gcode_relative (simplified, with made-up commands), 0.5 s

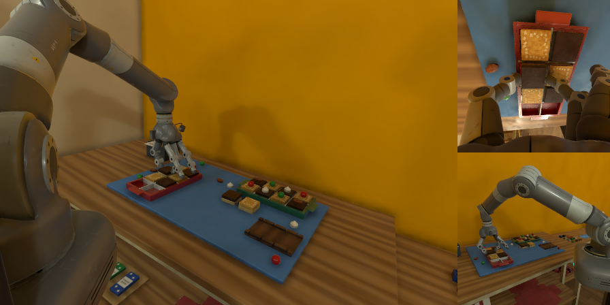R 697 -96 62, -5 -7 -100, -64 -76 8, 47, tips 0 -37 176, 30 111 167, 0 34 178, -30 111 168. Base. Camera -200 -232 437, 94 -10 -32, -8 -99 9

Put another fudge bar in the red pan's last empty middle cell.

G91 G1 X-0.1 Y0.0 Z-0.6 A0.0 B0.0 C0.0 S53.9
M100 (thumb) 0.0 -6.1 0.8
M100 (middle) 0.0 8.3 0.7
